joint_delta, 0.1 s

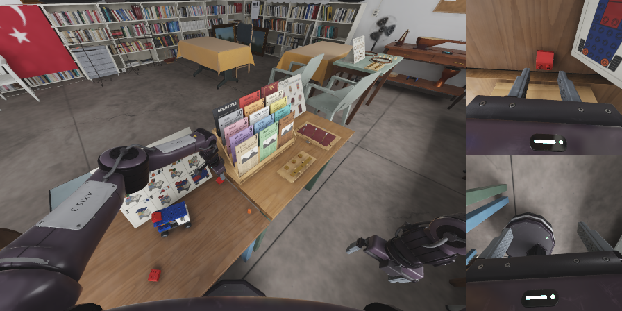R joints 63 109 -96 123 -58 -10 -39, 236 -451 104, -1 0 -100, -63 -77 0, 110. L joints 77 8 -105 43 -58 6 78, 635 70 57, 13 -15 -98, 77 64 0, 46. Torso joints 765. Base. Head 0 46. Camera 136 -3 718, 70 0 -72, 0 -100 0

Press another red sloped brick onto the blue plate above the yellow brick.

L493497498491507500495500 B500500500 E501501
